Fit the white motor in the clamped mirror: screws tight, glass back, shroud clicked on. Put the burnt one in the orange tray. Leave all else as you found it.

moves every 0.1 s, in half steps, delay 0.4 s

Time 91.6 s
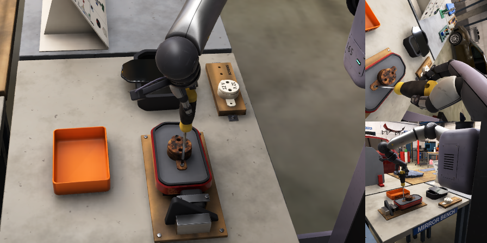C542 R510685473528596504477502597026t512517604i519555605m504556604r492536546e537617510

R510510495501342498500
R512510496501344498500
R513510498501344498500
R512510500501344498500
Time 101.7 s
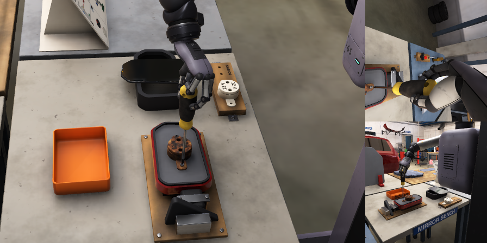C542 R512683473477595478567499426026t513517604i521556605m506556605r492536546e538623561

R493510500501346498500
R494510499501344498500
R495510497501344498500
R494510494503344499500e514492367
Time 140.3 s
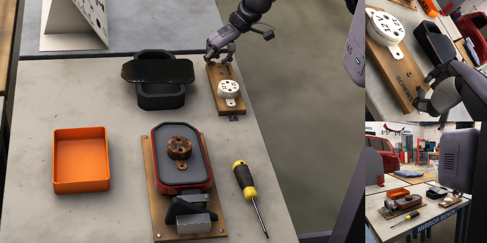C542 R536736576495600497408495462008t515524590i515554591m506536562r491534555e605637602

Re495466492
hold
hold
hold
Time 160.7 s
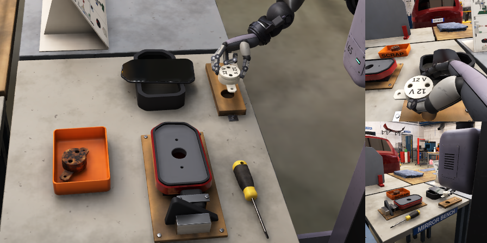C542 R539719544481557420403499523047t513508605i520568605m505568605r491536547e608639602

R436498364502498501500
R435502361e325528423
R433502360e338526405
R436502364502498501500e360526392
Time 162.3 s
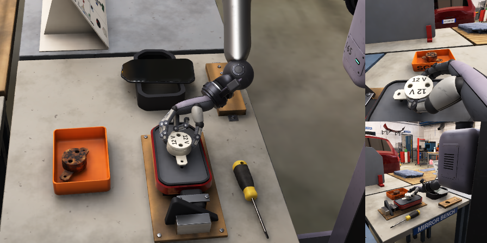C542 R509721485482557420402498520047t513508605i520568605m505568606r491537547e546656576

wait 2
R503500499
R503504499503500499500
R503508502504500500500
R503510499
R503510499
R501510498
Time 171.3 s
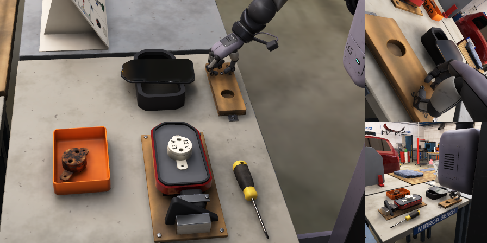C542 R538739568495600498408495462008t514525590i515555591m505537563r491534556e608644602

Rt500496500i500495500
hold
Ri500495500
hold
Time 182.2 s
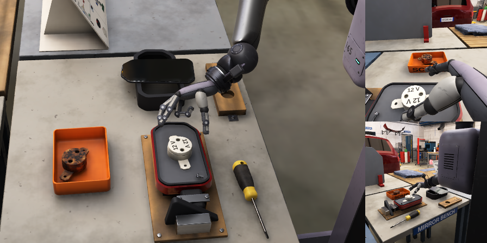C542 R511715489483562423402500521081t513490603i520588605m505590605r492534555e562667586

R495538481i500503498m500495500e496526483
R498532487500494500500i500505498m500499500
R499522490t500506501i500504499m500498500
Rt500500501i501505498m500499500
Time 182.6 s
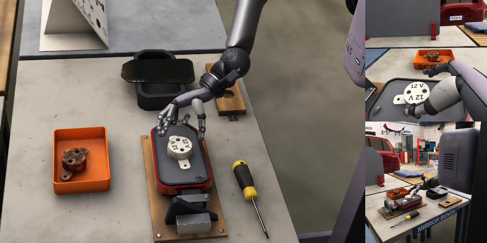C542 R510720487492561421401500511071t513499604i520580607m505584605r492534555e561668585

Rt500499500i501502498
Rt500502500i501501499m500495500
Ri500502498m500495500
Rt500504500i500503498m500495500
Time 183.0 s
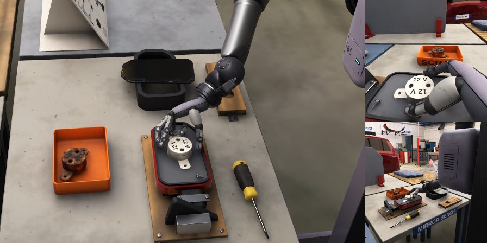C542 R510725485495561421400500507067t513501605i519581607m505581605r492534555e560672583

Rt500504500i500503498m500495500
Rt500504500i500508498m500495500
Rt500504500m500495500
Rt500504500m500495500
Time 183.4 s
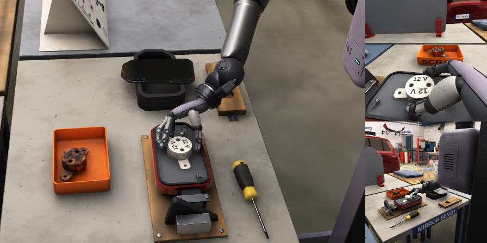C542 R510725485495561421400501507062t513503605i520579607m505576605r492534555e560672583

Rm501500500
Rt500504500i500498501m500498500
Rt500512499i500494502m500494499r500500498
Rt501519498i500490502m500490498
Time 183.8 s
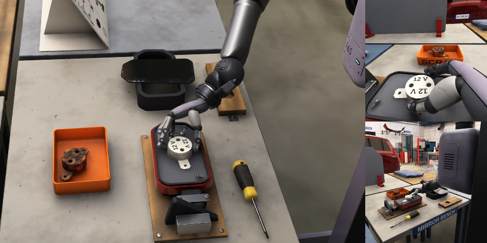C542 R510725485495561421400501507059t513506605i520586605m505571605r492534555e560672583

Rm500489498r500500497
Rt501518497i500493500m500486497
Ri500496500r500500498
Rt500518497i500497500m500485497r500500498
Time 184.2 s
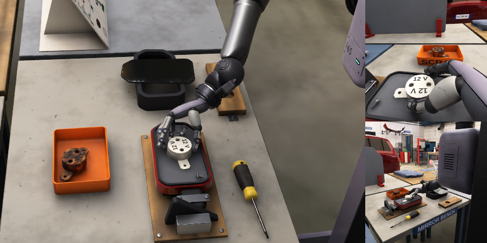C542 R510725485495561421400500507055t513509605i520583606m505571605r492534554e560672583

Rr500500498
Rr500500498
hold
Rr500501498
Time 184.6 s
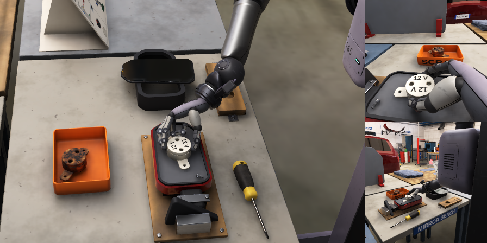C542 R510725485495561421400500507049t514511604i520574607m505571605r492534552e560672583

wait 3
Rr500501499
hold
hold
R499498497500506500500
R501498498500512500500
R502498497500516500500
R504500498500516500500
R504500498500516500500
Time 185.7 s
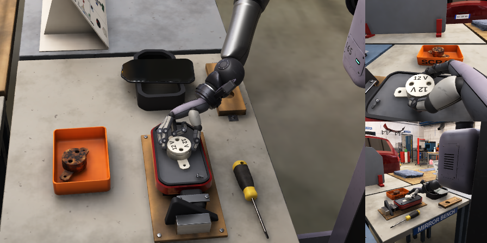C542 R510725485495561421400500507048t514511605i520573607m505571605r491536547e560672583

R504500498500516500500
hold
hold
hold
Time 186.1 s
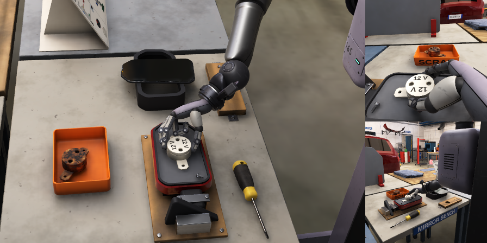C542 R510725485488561422401501515048t514511605i520573607m505571605r491536547e561674582

hold
hold
hold
R501500498501500503500
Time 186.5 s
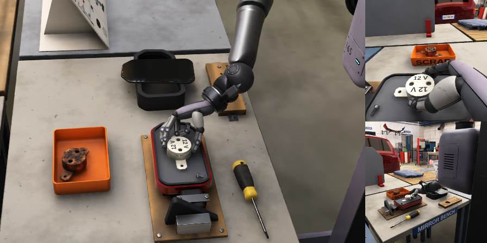C542 R510725484484561422402501521048t514511605i520573607m505571605r491536547e561675581

R501500498501500506500
R503500499500500507500
R503500499500500507500
hold
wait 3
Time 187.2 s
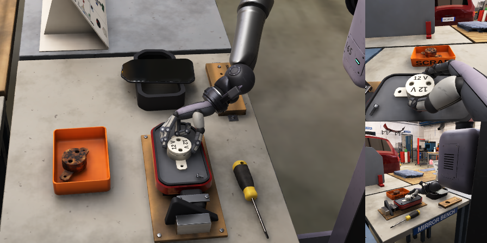C542 R510725484482561423402498521048t514511605i520573607m505571605r491536547e561676581

hold
hold
R504498498t498517497m500484497
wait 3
R500500500
hold
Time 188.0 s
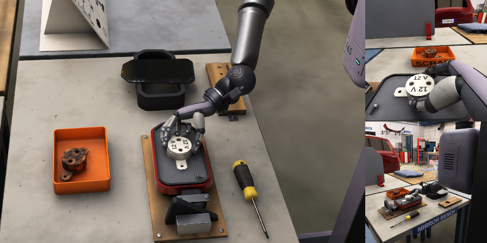C542 R510725485481560423402497521048t514511605i520573607m505571605r491536547e562676581

hold
R501500498500502500500
R501500498501504498500
hold
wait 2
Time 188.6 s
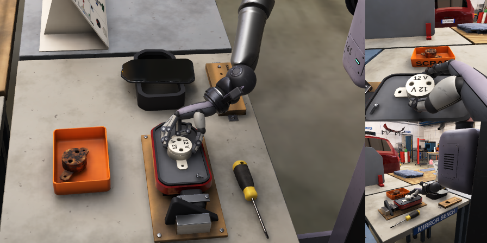C542 R511725485481560423402497521048t513512604i520573607m506572606r491536547e562676581

hold
R499498497t500513498m500488497
Rt500504500m500496500
Rt500499500i500501500m500501500
Rt500498500i500503500m500502500
Rt500497500i500504500m500503500
Rt500496500i500505500m500504500
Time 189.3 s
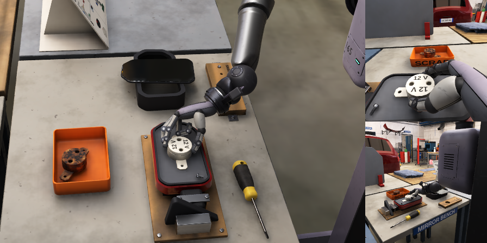C542 R511725485480561423403497523049t513511604i520573607m506572605r491536547e561676581

R501500498t500489500i500508499m500507500r500499503
Ri500507499r500499504
Rr500499505
Ri500500499r500499505
R501494498i500498500r500499504
R502472497502496501500i500497500
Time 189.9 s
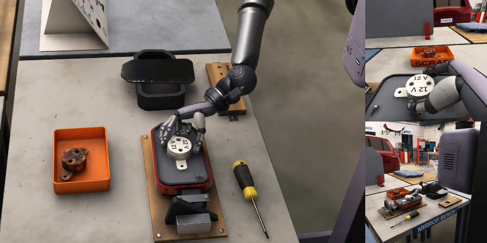C542 R510725484480561423403497523061t513505605i520580607m506578606r492536548e561676581

R503450495503492502500
R505440491505480503500
R507446488509468505500
R508456486510458506500t499500500
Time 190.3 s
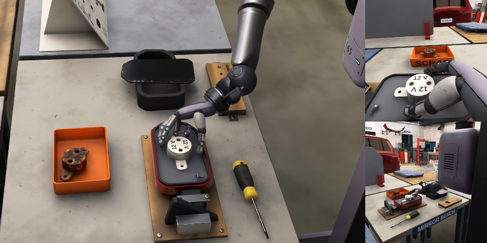C542 R510725484480561423403497523071t513498605i520583606m506581606r492534554e561676581

R509464485512456507500
R506476490509468505500
hold
R502496497
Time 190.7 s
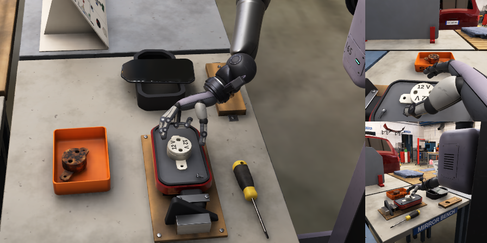C542 R511717484486563423401495514070t513498605i520581606m506581606r492534555e560670583

hold
hold
hold
Rt500499500i499501500m499495499
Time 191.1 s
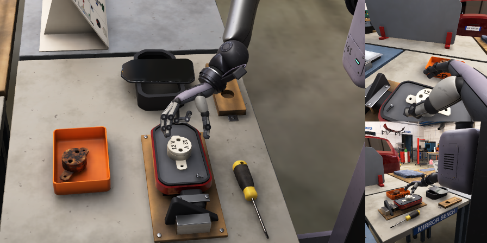C542 R513713482500566425401492493070t512498605i520581606m506581606r492534555e558664584

Rt500496500i497504499m499476493
Rt500494499i495507498m499464478
Rt500493499i494507498m500465465
Rm500479466
Rm501492482
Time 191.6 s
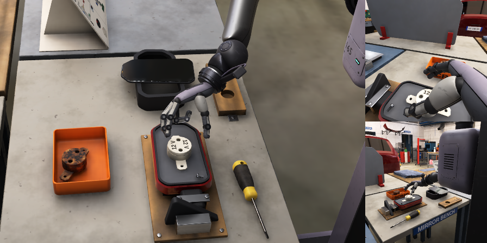C542 R513713482500567425401492493069t512498605i519581606m505578605r492534555e557664584

hold
Rm500499496
hold
hold
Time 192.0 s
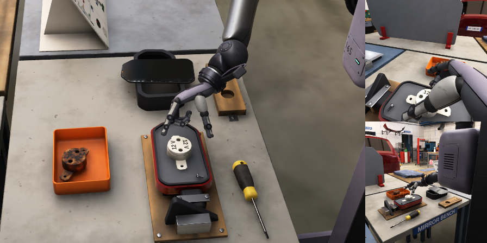C542 R513713482500567425401492493061t512490603i513589604m505538568r492534555e557664584

hold
R504502486507476504500t500507501i500494501e487488494
R507504474514452508500t501510499i500487496e467468485
R509504463519432512500t500513493i500484490e443440467
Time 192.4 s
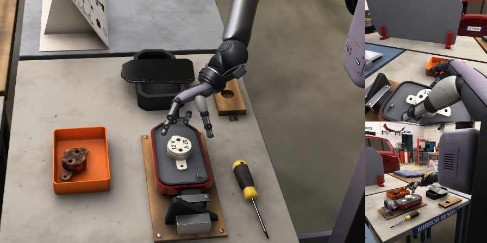C542 R513713482500566425401492493060t512490603i513589604m505537563r492534555e557664584

R511504460519426512500t500512488i500487487
R511502460518424513500t500510488i501490491
R510502461519424514500t501511492i501490496
R508502465521424515500t501511496i501490499
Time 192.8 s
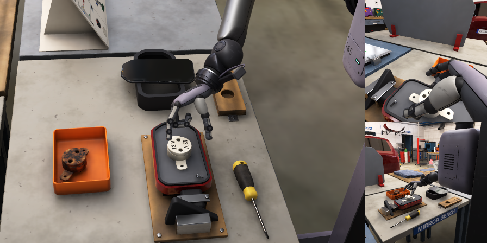C542 R514714479510570429403490477047t513498604i513578603m505536563r492534555e556663584

R508504465521426515500t501509499i501488500
R509508466522426514500t501510500i501495500
R512514465520426513500i501495500
R513528468519436512500
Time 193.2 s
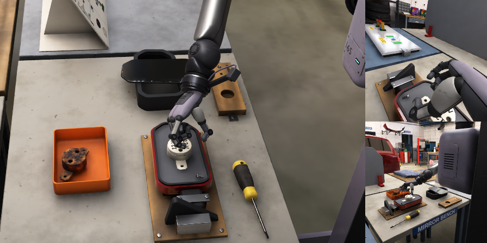C542 R517715473532578446424488437025t513512591i514564592m505536563r492534555e542647573

R511542474514452508500t499496499i500497499
R508554484509472505500t500499499i501493498m500500498r500500499
R505556491t500502500i500499500m501500500r500500501
R504540498t501503500
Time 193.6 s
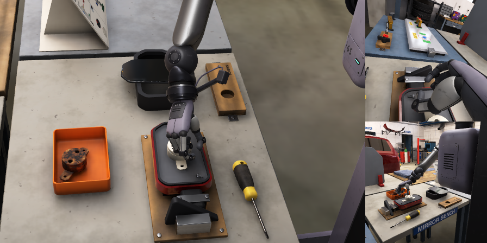C542 R518717468543586473458492410010t514523591i515555592m505536562r492534555e532630551

R503522499t500501500i499501501m500500501r500500501
R503506499500500500500t500502500i499501500
Ri500501500
hold
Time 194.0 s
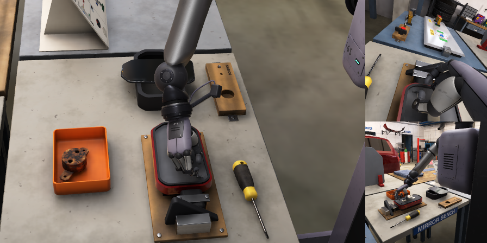C542 R519725466544588484474496404008t514523590i515551591m505536562r492534555e530633538

hold
R501500498
R501504498
R502510497
R502512497
R502514497
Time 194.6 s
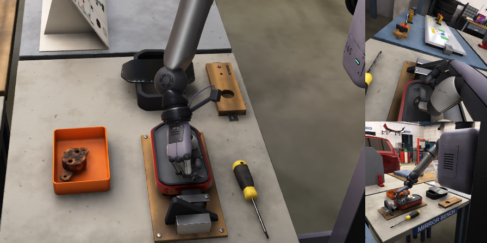C542 R519727466545588484474496403006t514526591i515553592m505536562r492534556e529636538

R501512498
R501512498
R500510500
R503510499
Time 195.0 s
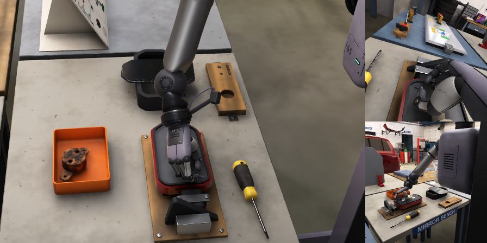C542 R519729466545588484474496403006t514526591i515553592m505536562r492534556e529637538

R503498499
Ri499502502
hold
Ri499502502
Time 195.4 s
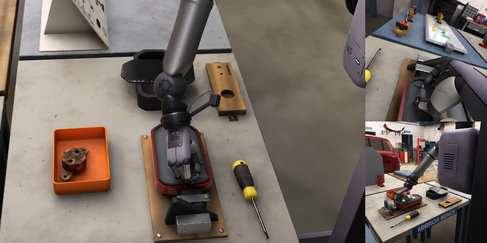C542 R519730465544588484474496404006t514526591i515552590m505536562r492534556e529639537

hold
hold
R503500499t500501499i500499500
R502500501t501505498i501495498m500500499r500500498
Rt501509496i502491496m500500497
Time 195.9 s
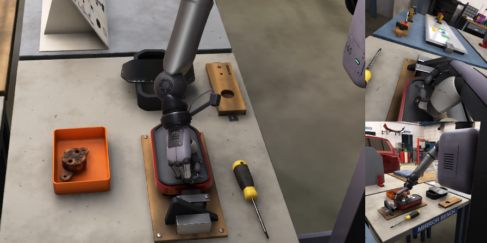C542 R519730466544588484474496404006t514526591i515553591m505536562r492534556e529639538

Rt501511496i502490495r500500497
Rt499497502i499503502m500500501r500500501
Rt500496502i499504502
Rt500495502i499505502
Rt500497501i499502501
Rt500499500i500501500
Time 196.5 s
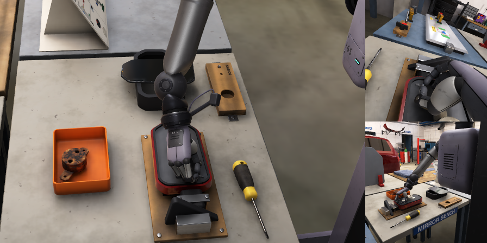C542 R519730466545588484474496404000t515530589i516548590m505536560r492534554e529639538

hold
R501500498t500501500
R501504498t500501500
R501506498
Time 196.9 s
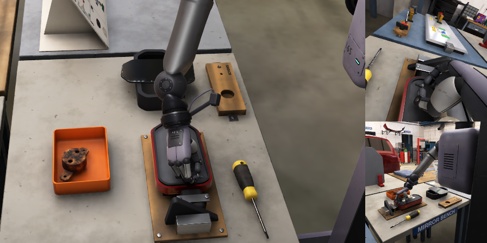C542 R519730466545588484474496404005t515526591i515552592m505536562r492534555e529638538

R503508499
R501498498
R503498499500500500500i499500501
hold
Ri499500501
hold
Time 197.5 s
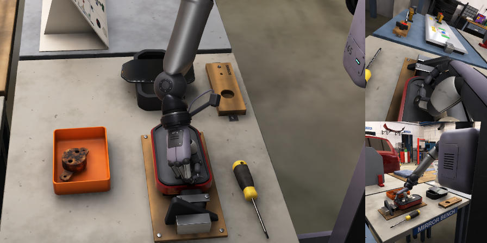C542 R519730466544588484474495404004t515527591i515552591m505536562r492534555e529639538

hold
Rt500503500i500497500
Rt500504500i501495500
Rt500504500i501495500
Rt500504500i501495500
Rt500500499i500499499
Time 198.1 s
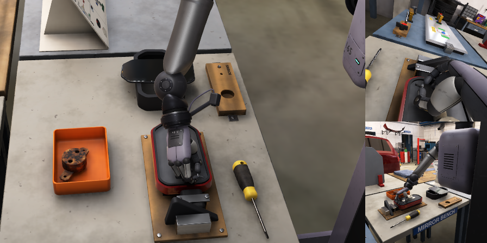C542 R519730466544588484474495404004t515527591i515552592m505536562r492534555e529639538

Rt500502497i500497497m500500499r500500499
R501502498t500503497m500500497r500500497
Rt500501499i500499499
R503502499t500502500i500498500m500500497
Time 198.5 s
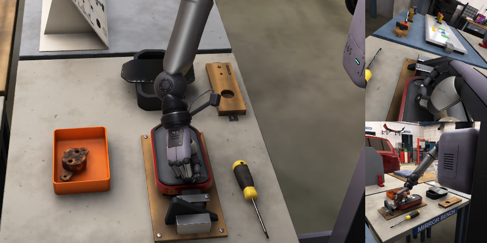C542 R519730466544588484474495404000t515531591i516547593m505536562r492534555e529639538

R503502499r500501498
Rt500501500m500501498
R501500498t500501499i500498499r500501498
Rt500502499m500501498
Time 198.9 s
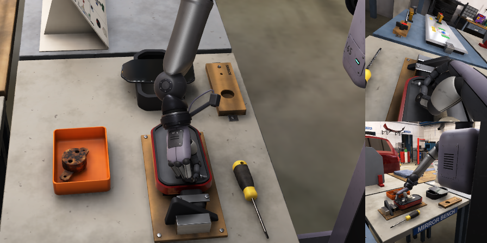C542 R519730466544588484474495404000t515532589i516546590m505536559r492534553e529639538

Rt500501500m500500499
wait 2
R503488499t500501500i500499500
R507480500501498503500m500500501r500500501
R515480498502490513500t500499501i500502501m500499503r500499503
R525488497502482520500i500503501m500500503r500499504
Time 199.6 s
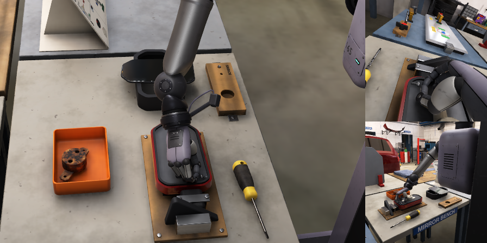C542 R519730466544588484474495404000t515533589i516544590m505537556r492535550e529639538

R528500496504480521500r500499504
R524504496503484518500m500500502
R517504496502490513500m500500503
R508502498
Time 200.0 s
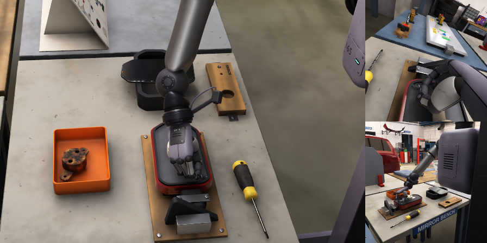C542 R520728466542590486477495403000t515533590i516545591m505536558r492534552e529637538

R504500498501498503500m500500502
hold
hold
hold
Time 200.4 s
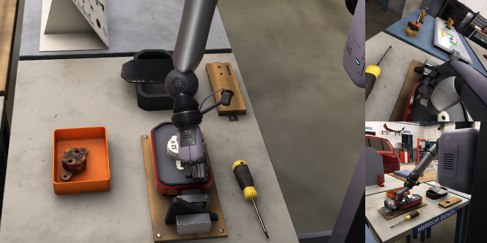C542 R523729465534594490486495401000t515532590i516547591m505537561r492534555e530635538

R500500500
R497502501
R496502500500502500500
R494502499502504501500
R494500499501508498500
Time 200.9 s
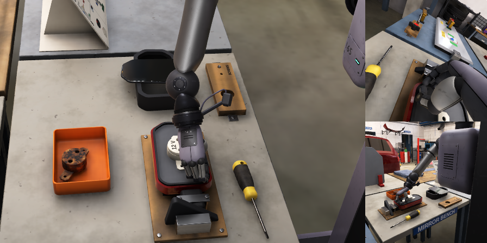C542 R524729465533594491487495401000t515532590i516547591m505537562r492534555e530634537

R494500499500510500500
R493498500500514500500
R494498501500516500500
R494498501500518500500
